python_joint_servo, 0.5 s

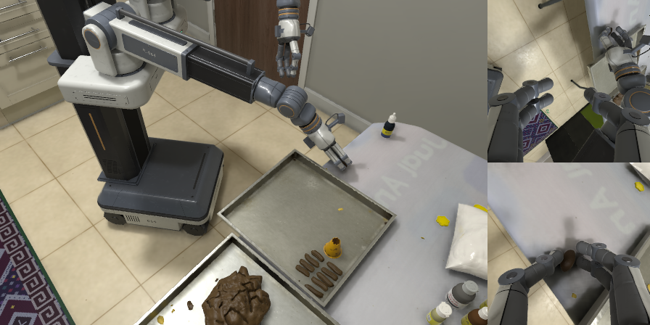R joints 20 85 184 14 -44 40, 781 -396 21, 68 -7 -73, 26 -91 33, 16, tips 0 -16 144, 12 18 145, -12 18 145. L joints -24 102 155 27 -80 140, 598 -194 167, 13 -55 -83, 39 -74 55, 40, tips 0 29 145, 12 -28 147, -12 -28 147. Torso joints 594. Camera 606 -1128 789, -10 66 -75, 99 16 0
right.servo_j([0.352, 1.482, 0.184, 0.242, -0.761, 0.704])
right.gripper.move(0.016)
right.move_thumb(0.000, -0.016, 0.144)
right.move_index(0.012, 0.018, 0.145)
right.move_middle(-0.012, 0.018, 0.145)
left.servo_j([-0.420, 1.773, 0.155, 0.470, -1.402, 2.446])
left.gripper.move(0.040)
left.move_thumb(0.000, 0.029, 0.145)
left.move_index(0.012, -0.028, 0.147)
left.move_middle(-0.012, -0.028, 0.147)
torso.move(0.594)

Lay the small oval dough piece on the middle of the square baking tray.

right.servo_j([0.351, 1.487, 0.184, 0.239, -0.765, 0.708])
right.gripper.move(0.010)
right.move_thumb(0.000, -0.013, 0.146)
right.move_index(0.012, 0.013, 0.147)
right.move_middle(-0.012, 0.013, 0.147)
left.move_index(0.012, -0.028, 0.146)
left.move_middle(-0.012, -0.028, 0.146)
